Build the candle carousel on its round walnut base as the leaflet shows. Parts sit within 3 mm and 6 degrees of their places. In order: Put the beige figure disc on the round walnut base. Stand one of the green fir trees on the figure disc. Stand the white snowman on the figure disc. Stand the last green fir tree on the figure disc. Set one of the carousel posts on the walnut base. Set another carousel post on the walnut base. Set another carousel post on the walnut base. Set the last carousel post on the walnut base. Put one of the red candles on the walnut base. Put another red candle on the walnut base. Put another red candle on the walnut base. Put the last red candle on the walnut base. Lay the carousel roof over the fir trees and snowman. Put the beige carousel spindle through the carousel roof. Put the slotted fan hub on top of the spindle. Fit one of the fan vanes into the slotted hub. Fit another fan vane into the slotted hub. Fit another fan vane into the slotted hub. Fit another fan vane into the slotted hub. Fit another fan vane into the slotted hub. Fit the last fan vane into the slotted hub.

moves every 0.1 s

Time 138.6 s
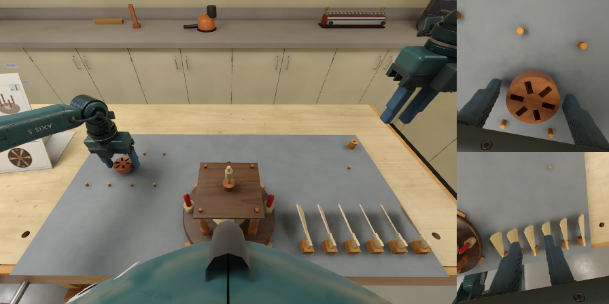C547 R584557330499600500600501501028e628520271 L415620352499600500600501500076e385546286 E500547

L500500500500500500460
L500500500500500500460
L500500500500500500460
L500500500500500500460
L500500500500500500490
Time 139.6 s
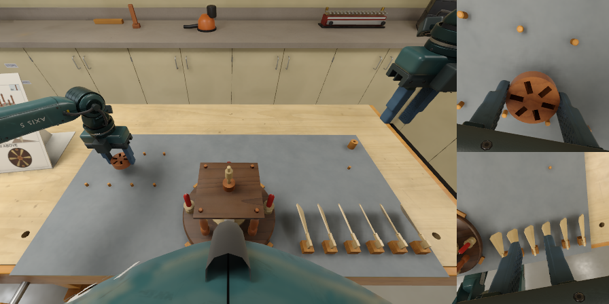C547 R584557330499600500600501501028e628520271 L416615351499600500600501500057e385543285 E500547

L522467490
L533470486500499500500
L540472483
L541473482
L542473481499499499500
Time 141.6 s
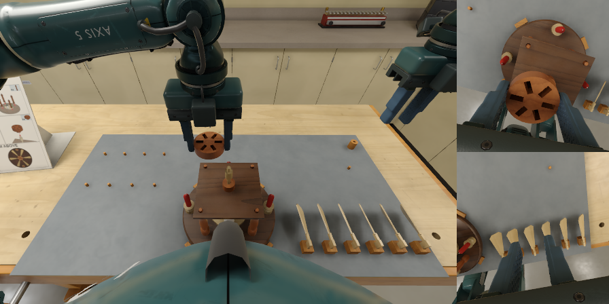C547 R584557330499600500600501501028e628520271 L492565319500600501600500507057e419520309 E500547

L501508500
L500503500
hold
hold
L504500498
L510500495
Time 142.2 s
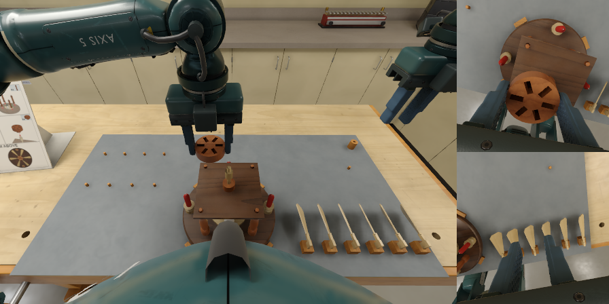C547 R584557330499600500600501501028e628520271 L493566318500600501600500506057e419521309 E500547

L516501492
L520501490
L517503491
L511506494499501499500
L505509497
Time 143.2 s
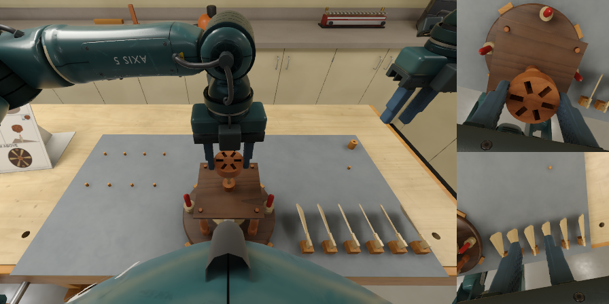C547 R584557330499600500600501501028e628520271 L501572314500600500600500506057e427523312 E500547

hold
L500501500500500501513
hold
hold
hold
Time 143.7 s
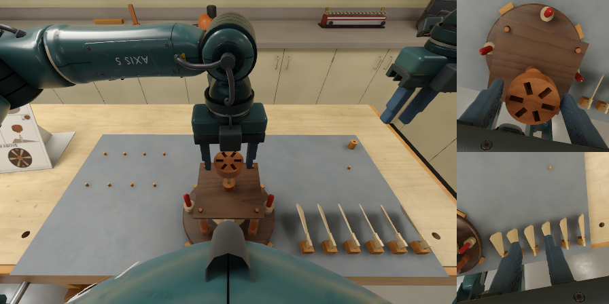C547 R584557330499600500600501501028e628520271 L501572314500600500600500506070e427523312 E500547

R500497500 L500496500
R499491499 L500491500
R496492496500500500494 L499482500
R491499491 L496474500
R485512484 L487473503
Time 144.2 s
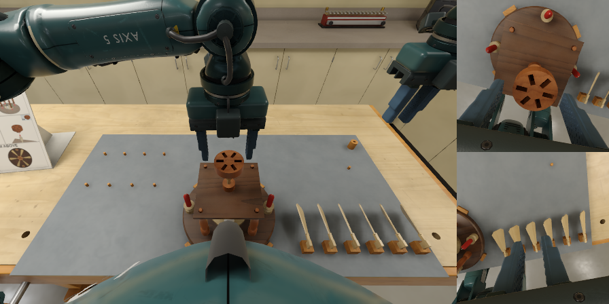C547 R582555328500600500600500501022e628520271 L501565314500600500600500505070e427520311 E500547

R480526478 L474481506
R476536475499500500500 L460488509e463497487
R474540473 L452493510500501500500e457500483
R473541472 L448495511
R473541472499500500500e500506503 L448495511500501500500
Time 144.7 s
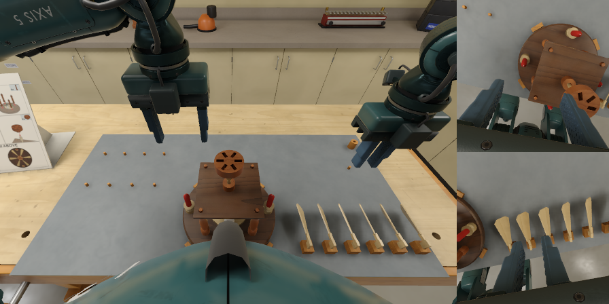C547 R569575314500600499600500501022e629525269 L477558319500600500600500504070e408519304 E500547

R473541471 L447495512500501500500
R473540472 L448495512
R473541472499500501500 L447495512500501501500e466500471
R473541474 L448495511e469495469
R475540476 L448494511500501500500e474499471
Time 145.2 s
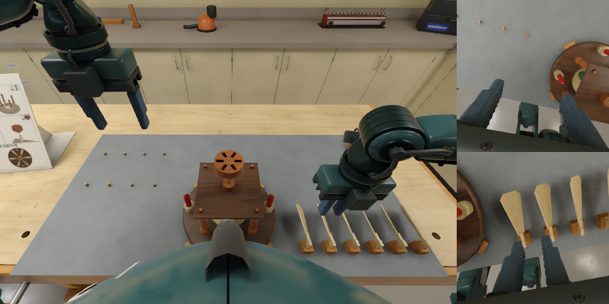C547 R554598299500600498600500500022e626530277 L449555325501600500600499503070e388520289 E500547

R479539478499500500500 L448495512e477504473
R485533483 L448495512500501501500
R493524491 L449495511500501501500
R498514496 L456498509
L466503507
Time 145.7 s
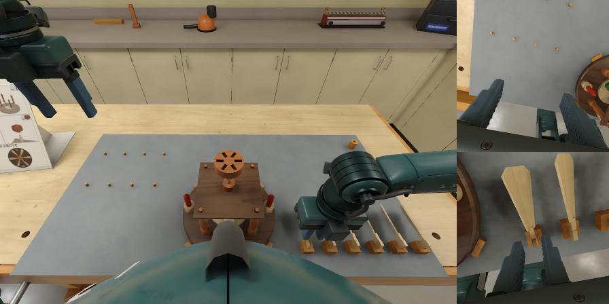C547 R549611293500600497600500500022e621536284 L423553330501600500600499501070e379523276 E500547

L477508505500501501500
L489512503
L497510501
L500505500
hold
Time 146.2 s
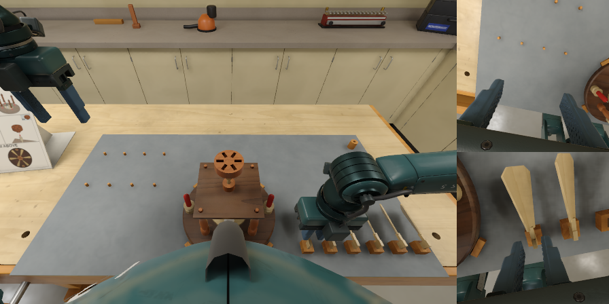C547 R549611293500600497600500500022e621537284 L419557331500600500600500500070e377526273 E500547

hold
R500504500
R500508499
R500513499
R501517499
R501515499
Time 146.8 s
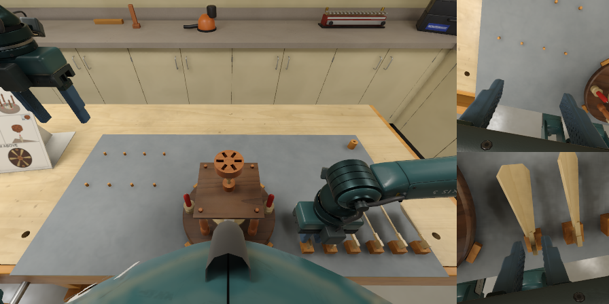C547 R549616292500600497600500500022e621539285 L419557331500600500600500500070e377526273 E500547

R500510499
R500505500
hold
R500500500
R500500500500500500478
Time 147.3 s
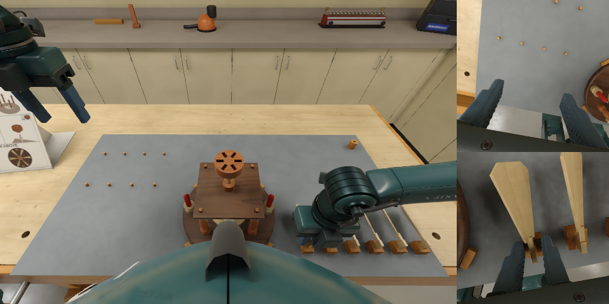C547 R549619292500600497600500500022e621541285 L419557331500600500600500500070e377526273 E500547

hold
hold
hold
hold
hold
R500499500
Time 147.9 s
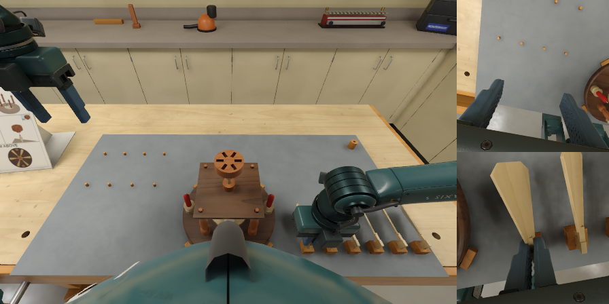C547 R549619292500600497600500500005e621541285 L419557331500600500600500500070e377526273 E500547

R500493500
R500485500e501491499
R498472503e502482500
R497459507
R494450508500499500500
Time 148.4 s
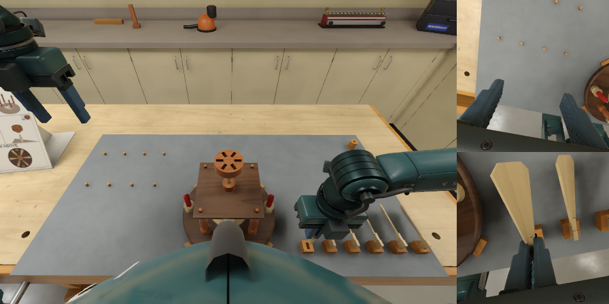C547 R549607294500600497600500500005e621534284 L419557331500600500600500500070e377526273 E500547

R491446507500497500500
R487447505500495500500
R483448504500494500500
R477451507500493500500e478471517
R472454511500492500500e473470520
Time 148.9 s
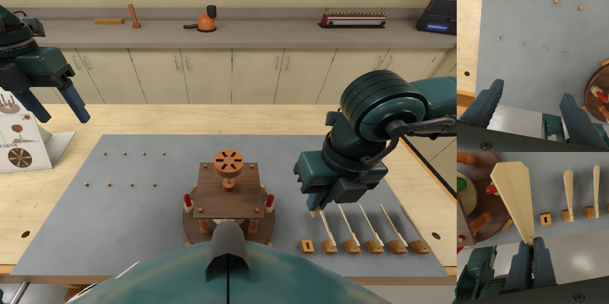C547 R541579297500600498600500509005e616520289 L419557331500600500600500500070e377526274 E500547

R467457515500490500500e467474523
R464461518500489500500e464477523
R461466521501489500500e461479522
R459469522501488500500
R456472523501487501500
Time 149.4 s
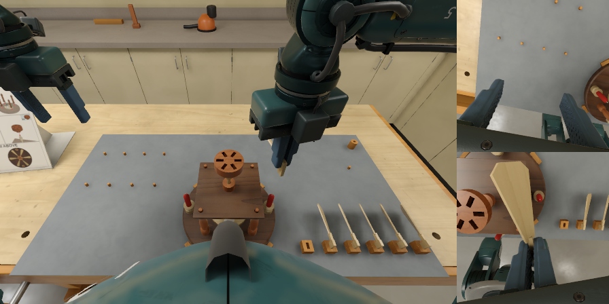C547 R522559306501600498596500529005e596508301 L419557331500600500600500500070e377526274 E500547

R456475523501487501500
R458482522502488501500
R462490520502489501500
R472507515501491500500e471502509
R482521510501494500500e483507507
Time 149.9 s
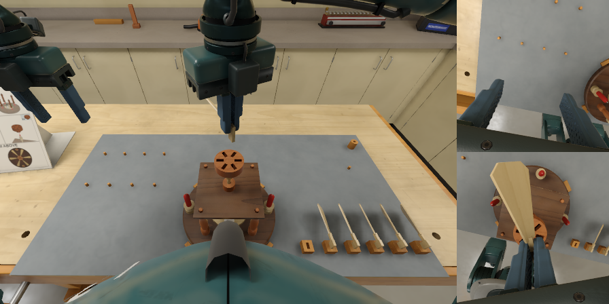C547 R501552317501600500588500548005e575505308 L419557331500600500600500500070e377525274 E500547

R492524505e494510505
R497518502e499510504
R499510500e500505502
Re501500500
hold
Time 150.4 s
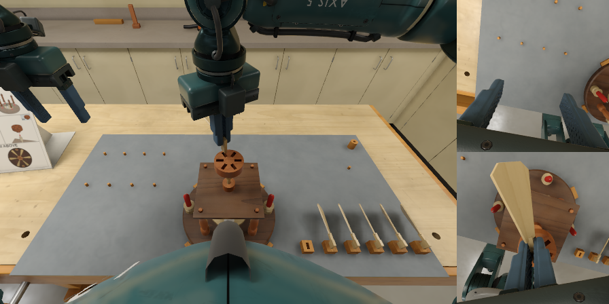C547 R498560318500600500586500550005e573509309 L419557331500600500600500500070e377526273 E500547

R501500500
hold
hold
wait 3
R501504500499500500500
R501508499
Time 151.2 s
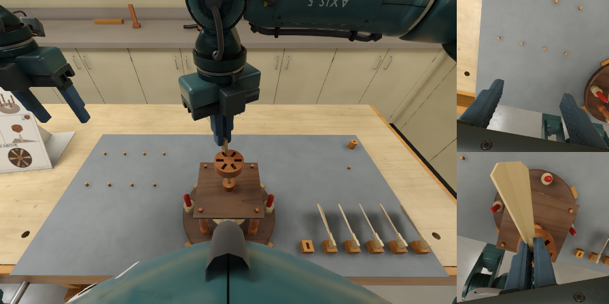C547 R499561318500600500586500550005e574509309 L419557331500600500600500500070e377526274 E500547

R500510499
R500510500
R500510500
R500513500
R501512501
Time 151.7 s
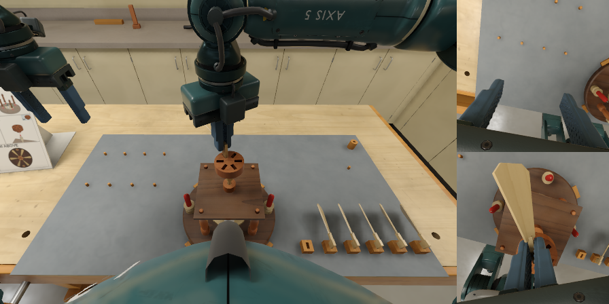C547 R499564318500600500587500550006e574511310 L419557331500600500600500500070e377526274 E500547

hold
hold
hold
R500505500
R500501500
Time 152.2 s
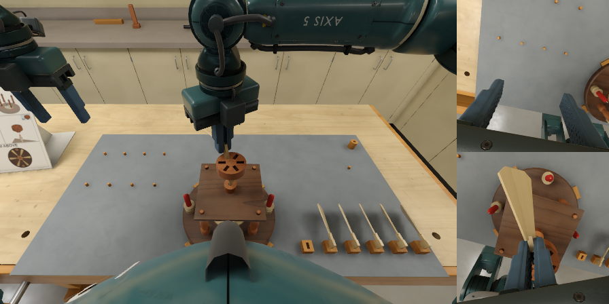C547 R499565318500600500587500550005e574511310 L419557331500600500600500500070e377526274 E500547

R501495500
R501489500
R500485499
R499488499
hold
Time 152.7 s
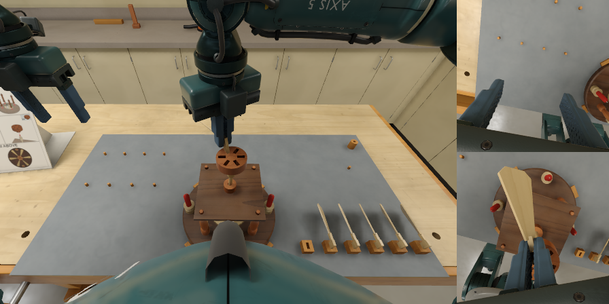C547 R499560318500600500586500550005e574509310 L419557331500600500600500500070e377525274 E500547

hold
hold
R499500502
R498501505501499501500
R498503505503500501500
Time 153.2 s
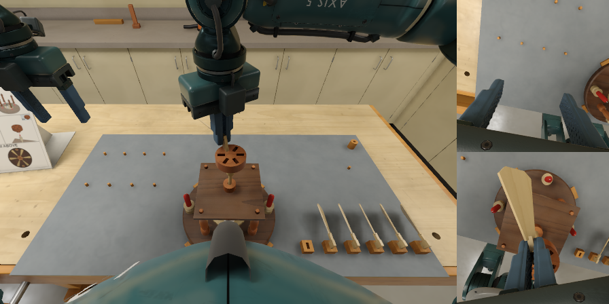C547 R498560319500600500586500551005e573509310 L419557331500600500600500500070e377525274 E500547

R498504503504500501500
R499506501503500501500
R500507500502500501500
R501508500
R500507499
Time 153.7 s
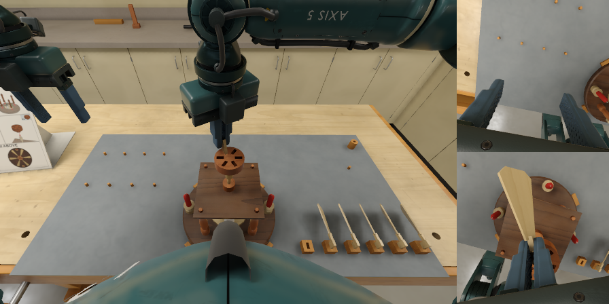C547 R498564319498600505586499550005e574510310 L419557331500600500600500500070e377526273 E500547

R500504499
hold
hold
R500500500502500502500
R501500500505500504500
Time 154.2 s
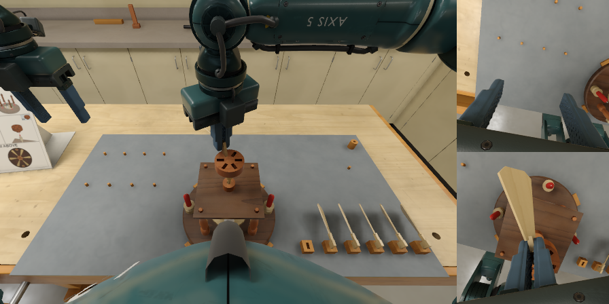C547 R498565319497600506586499551005e575511310 L419557331500600500600500500070e377526273 E500547

R501499499509500506500 L500500500
R501500498511500507500
R501501499509500506500e513496495
R500503499506500504500
R500504500503500502500
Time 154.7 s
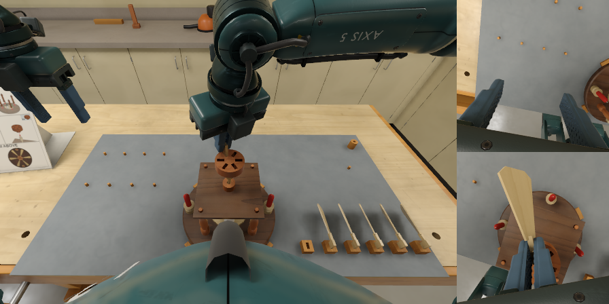C547 R498565319487597521586501550005e581510308 L419557331500600500600500500070e377526274 E500547

R500505500
R500504500
R500503500
R500502500
hold
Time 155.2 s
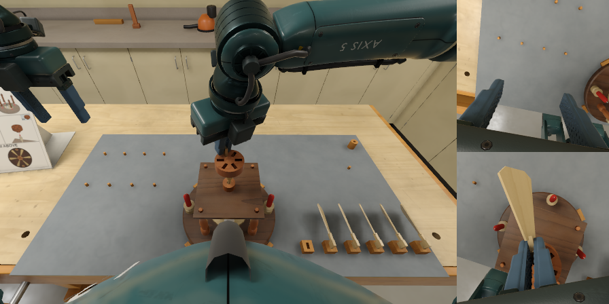C547 R498567319487597522586501551005e581511308 L419557331500600500600500500070e377526273 E500547

hold
R500500500500500500510
R500500500500500500508
hold
hold
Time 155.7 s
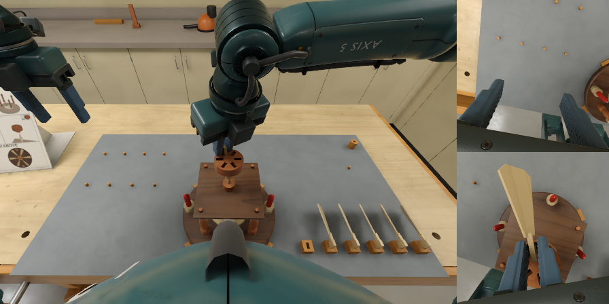C547 R498567319487597522586501551013e581511308 L419557331500600500600500500070e377526273 E500547

R500499500
R500494500
R501487500500500500509
R503479499
R507477497500501500500
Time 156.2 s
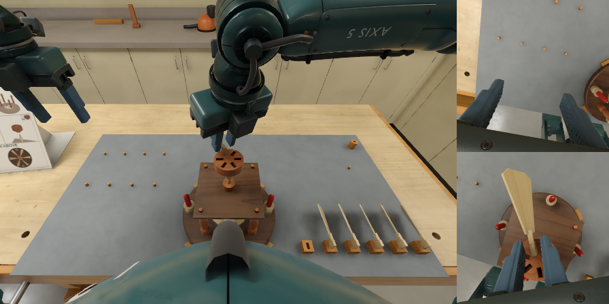C547 R499562319487597522586501551022e582508307 L419557331500600500600500500070e377526273 E500547

R516488494498504499500
R527502489497507498500
R538515485495509498500
R545521482494510497500e536509486
R548523481494511497500e538510482
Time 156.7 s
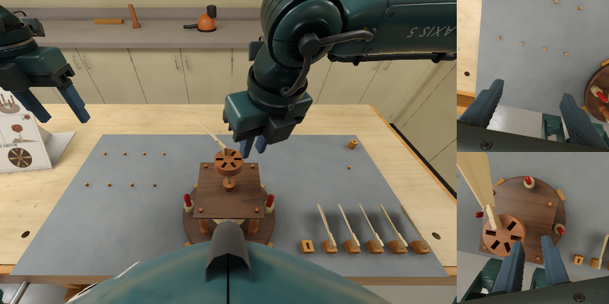C547 R515564312492598517592501539022e595510302 L419557331500600500600500500070e377526273 E500547

R548523480494511497500e540512479
R547524480494511498500
R548524480494511498500
R548524482493511498500
R547525484493511498500
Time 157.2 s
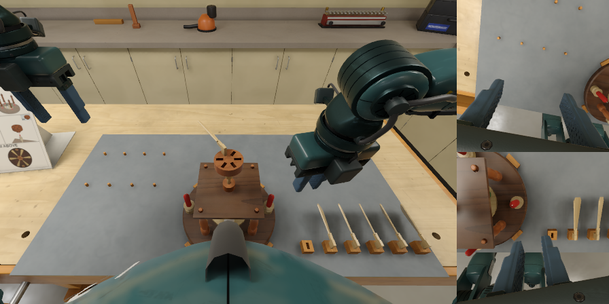C547 R540576302498600507598501519022e616519288 L419557331500600500600500500070e377526273 E500547

R544529488494510498500
R541533491495509499500
R534540492495508499500e520519469
R528545491496507499500
R518546489498504499500
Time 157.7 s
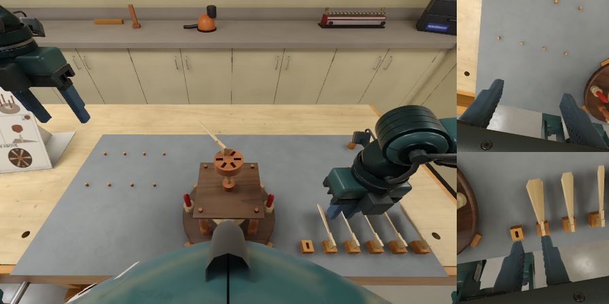C547 R560596297500600498600500503022e630531270 L419557331500600500600500500070e377526273 E500547

R511543487499502500500
R504533489499501500500
R501520494
R500509498
hold
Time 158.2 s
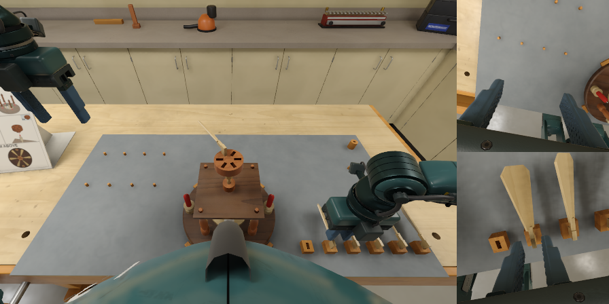C547 R563611293500600496600500501022e631536267 L419558331500600500600500500070e377526273 E500547

R500500500
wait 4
R499500500
hold
hold
hold
